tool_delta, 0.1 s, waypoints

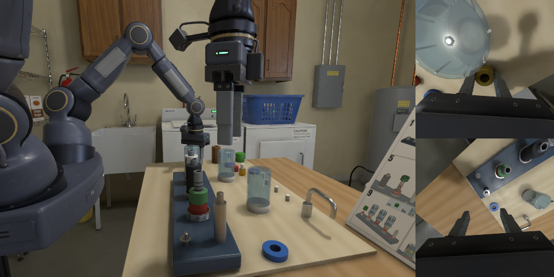R 35 49 333, 0 100 0, 31 -1 95, 63. L -51 248 865, 0 100 0, -87 0 50, 37. Base. Camera 280, 0 17 99, 100 0 0

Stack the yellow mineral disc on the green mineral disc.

R430439504501498502500 L500500499501500499491 B500500500
